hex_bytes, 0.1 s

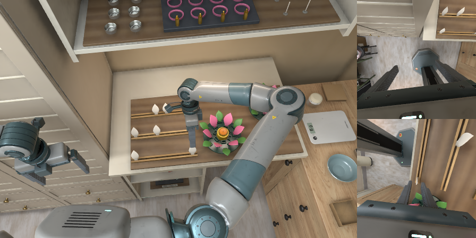R 17 1020 482, 4 93 -36, -9 36 93, 32. L -397 798 267, 0 100 0, 97 0 26, 128. Base. Camera 1120, -4 86 50, 100 4 0

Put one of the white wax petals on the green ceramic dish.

8007F68787C880B80BE0B800800800800800800000800800800
